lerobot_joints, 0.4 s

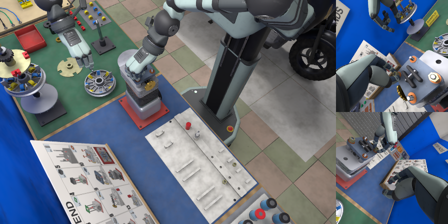R joints 116 11 35 50 -4 -68 -80, 614 -77 295, -1 0 -100, -1 100 0, 11, tips 13 23 104, 13 56 106, 5 37 63, -8 34 56. L joints 131 10 59 110 59 7 7, 504 30 261, 2 0 -100, -100 2 -2, 2, tips 13 -29 103, 13 -50 105, 5 -38 52, -8 -36 47. Torso joints 825. Base. Camera 723 452 880, -31 -37 -88, -80 59 4
{"right_j1.pos": 116.2, "right_j2.pos": 10.7, "right_j3.pos": 34.6, "right_j4.pos": 49.7, "right_j5.pos": -4.1, "right_j6.pos": -68.0, "right_j7.pos": -79.9, "right_grip.pos": 13, "right_thumb_x.pos": 12.7, "right_thumb_y.pos": 22.9, "right_thumb_z.pos": 104.5, "right_index_x.pos": 12.7, "right_index_y.pos": 55.6, "right_index_z.pos": 105.8, "right_middle_x.pos": 5.4, "right_middle_y.pos": 36.8, "right_middle_z.pos": 62.6, "right_ring_x.pos": -8.1, "right_ring_y.pos": 33.6, "right_ring_z.pos": 55.6, "left_j1.pos": 131.4, "left_j2.pos": 9.6, "left_j3.pos": 58.6, "left_j4.pos": 110.3, "left_j5.pos": 59.0, "left_j6.pos": 7.2, "left_j7.pos": 7.2, "left_grip.pos": 3, "left_thumb_x.pos": 13.0, "left_thumb_y.pos": -29.1, "left_thumb_z.pos": 103.4, "left_index_x.pos": 13.2, "left_index_y.pos": -49.8, "left_index_z.pos": 105.0, "left_middle_x.pos": 5.3, "left_middle_y.pos": -38.1, "left_middle_z.pos": 52.2, "left_ring_x.pos": -8.2, "left_ring_y.pos": -36.1, "left_ring_z.pos": 47.2, "t1.pos": 824.6, "forward.pos": 0.0, "left.pos": 0.0, "turn_left.pos": 0.0}

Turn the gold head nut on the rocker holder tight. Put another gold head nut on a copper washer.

{"right_j1.pos": 116.1, "right_j2.pos": 10.6, "right_j3.pos": 34.7, "right_j4.pos": 49.5, "right_j5.pos": -4.0, "right_j6.pos": -68.1, "right_j7.pos": -79.9, "right_grip.pos": 13, "right_thumb_x.pos": 12.6, "right_thumb_y.pos": 22.9, "right_thumb_z.pos": 104.5, "right_index_x.pos": 12.7, "right_index_y.pos": 56.1, "right_index_z.pos": 105.6, "right_middle_x.pos": 5.4, "right_middle_y.pos": 36.9, "right_middle_z.pos": 62.7, "right_ring_x.pos": -8.1, "right_ring_y.pos": 33.5, "right_ring_z.pos": 55.3, "left_j1.pos": 131.3, "left_j2.pos": 12.7, "left_j3.pos": 57.8, "left_j4.pos": 111.7, "left_j5.pos": 54.6, "left_j6.pos": 8.4, "left_j7.pos": -1.2, "left_grip.pos": 0, "left_thumb_x.pos": 13.3, "left_thumb_y.pos": -38.1, "left_thumb_z.pos": 100.4, "left_index_x.pos": 14.3, "left_index_y.pos": -40.5, "left_index_z.pos": 101.9, "left_middle_x.pos": 5.3, "left_middle_y.pos": -38.2, "left_middle_z.pos": 52.2, "left_ring_x.pos": -8.2, "left_ring_y.pos": -35.7, "left_ring_z.pos": 47.2, "t1.pos": 824.4, "forward.pos": 0.2, "left.pos": 0.1, "turn_left.pos": 0.0}
